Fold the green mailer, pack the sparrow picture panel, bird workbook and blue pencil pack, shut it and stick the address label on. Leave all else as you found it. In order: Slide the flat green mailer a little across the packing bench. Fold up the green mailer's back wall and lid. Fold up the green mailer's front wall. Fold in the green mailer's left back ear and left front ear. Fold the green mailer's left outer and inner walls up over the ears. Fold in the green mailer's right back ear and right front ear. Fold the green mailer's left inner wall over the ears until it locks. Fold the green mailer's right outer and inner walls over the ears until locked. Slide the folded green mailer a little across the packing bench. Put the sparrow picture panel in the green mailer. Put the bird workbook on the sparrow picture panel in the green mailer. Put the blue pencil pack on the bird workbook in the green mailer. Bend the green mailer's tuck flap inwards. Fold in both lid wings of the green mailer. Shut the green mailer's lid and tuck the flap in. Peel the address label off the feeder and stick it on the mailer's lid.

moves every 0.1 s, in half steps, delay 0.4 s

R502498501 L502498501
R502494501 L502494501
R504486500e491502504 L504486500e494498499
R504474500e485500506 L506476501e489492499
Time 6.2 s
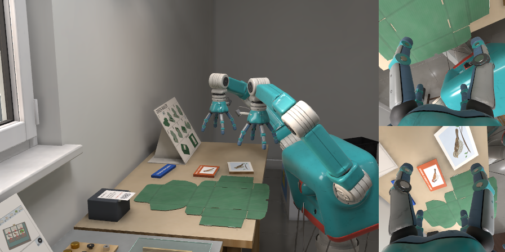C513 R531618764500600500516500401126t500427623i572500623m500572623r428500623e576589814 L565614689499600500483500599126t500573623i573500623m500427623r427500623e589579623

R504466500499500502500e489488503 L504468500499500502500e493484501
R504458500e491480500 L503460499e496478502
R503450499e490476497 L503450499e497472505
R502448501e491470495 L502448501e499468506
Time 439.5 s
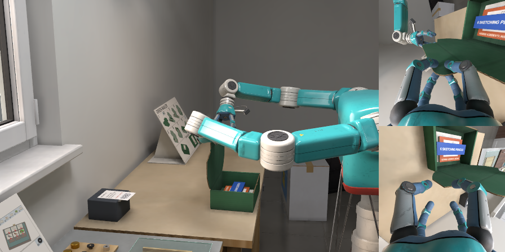C513 R534616730486581443417459461053t500467623i534500623m500533623r467500623e612585773 L518600663523537590563565457015t500515623i518500623m500486623r484500623e561590567

L508498498503500515500i495500500r505500500
L515500497506500531500t500501499i495500500r506500500
L526504494512500553500i494500500r501500500
L534510492517502572500t500494497i491500495m500511494r509500494e528528438
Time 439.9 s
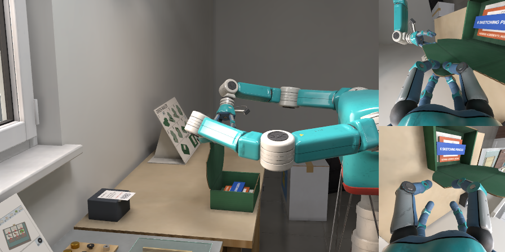C513 R534616730486581443417459461053t500467623i534500623m500533623r467500623e612585773 L518600663523537590563565457007t500511624i514500623m500490624r489500623e561590567

L539520492521502585500t500482489i476500482m500528480r525500480e536542437
L536532493522500595500t500473480i466500466m500540462r536500464e542562443
L532542493521500597500t500471477i464500461m500542457r538500459
L526550494520500599500i465500462m500541458
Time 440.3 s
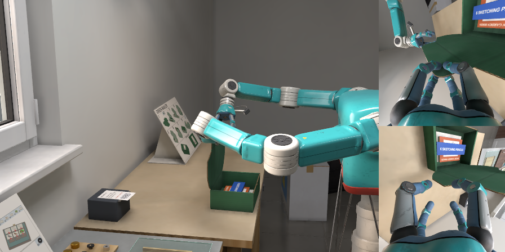C513 R534616730487581443417459461053t500467623i534500623m500533623r467500623e612585773 L521600662514536592546580462010t500512623i510500624m500489624r492500624e563592560

L517556498520502599500t500475479m500540459r538500460
L511558501521502597500e576670552
L502556504521500592500e590678597
L497554505521500585500e585644622
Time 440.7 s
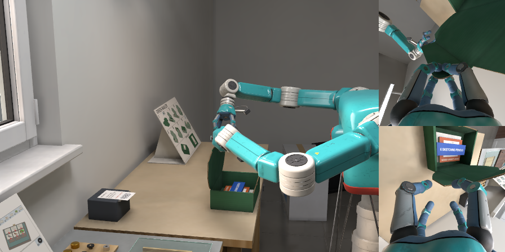C513 R535616730486581443417459461053t500467623i534500623m500533623r467500623e612585773 L528604660493521598482596478004t500508621i506500622m500491623r494500622e571604548

L493548505517500572500e559586607
L492540507512500555500
L494528506507500529500
L500516504499502502500
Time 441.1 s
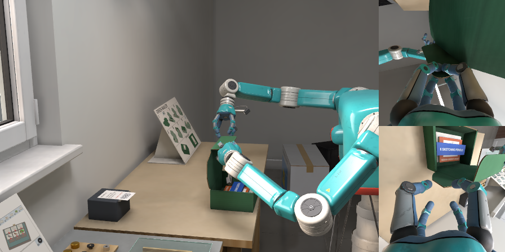C513 R534616730486581443417459461053t500467623i534500623m500533623r467500623e612585773 L530612660487494599421561493002t500507621i506500622m500491623r494500622e587637558

L505500503490502465500
L509486500482502435500
L512478500478500421500t500476480m500539460r539500458
L506474501478500416500e452430427
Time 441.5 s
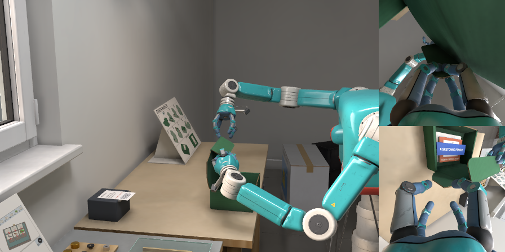C513 R534616730486581443417459461053t500467623i534500623m500533623r467500623e612585773 L529617660491478597403522497002t500507621i506500622m500492623r493500623e595649575

L501472503479502415500e444418441
L499480502483500433500
L499494502490500465500
L502504501
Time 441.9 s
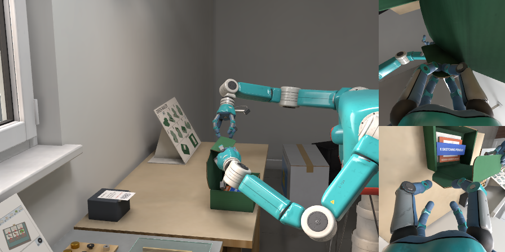C513 R534616730486581443417459461053t500467623i534500623m500533623r467500623e612585773 L530613660486492599417555493002t500507621i507500622m500492623r493500623e591643564

hold
hold
L501506503497500489500t500487491i478500483m500524483r524500482
L501504503497500485500t500499500i499500500m500501500r501500500
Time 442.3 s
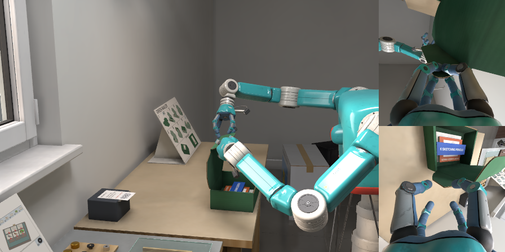C513 R534616730486581443417459461053t500467623i534500623m500533623r467500623e612584773 L530608660486509599448584486002t500507621i507500622m500492623r493500623e582630556

L501504503495502484500t500501500i501500500m500499500r499500500
L500500504495502484500t500502500i503500500m500497500r497500500
L500496504494500485500t500503499i503500499m500497499r497500499
L501494503496500486500t500509500i510500500m500490500r489500500
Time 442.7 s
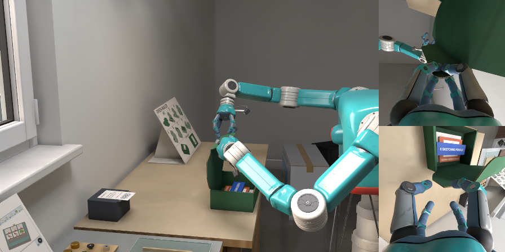C513 R534616730486581443417459461053t500467623i534500623m500533623r467500623e612584773 L530608660487509599450585485002t500507621i507500622m500492623r493500623e581630556

L499492502496500486500t500518501i520500500m500481500r478500500
L498492499496500486500t500521502i526500500m500478500r471500499
L498488499498500487500t500515501i518500500m500484500r479500499
L499486497498500487500i509500501r491500500
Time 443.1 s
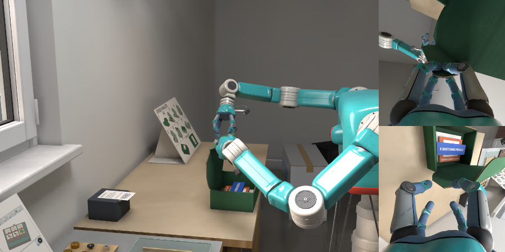C513 R534616730486581443417459461053t500467623i534500623m500533623r467500623e612584773 L530608660488513598459589483008t500511621i510500622m500489623r490500623e580627555

L502486485499500490500r500500501
L503486470499500493500
L504486452498500492500
L505486438493498484500
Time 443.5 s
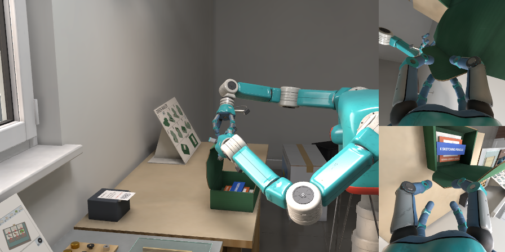C513 R534616730486581443417459461053t500467623i534500623m500533623r467500623e612584773 L529607660490517598468593481048t500531623i532500622m500470623r466500622e578624555

L505490431479492460500
L502492428468486436500e491414447
L500494424463484424500
L495496424459484422500
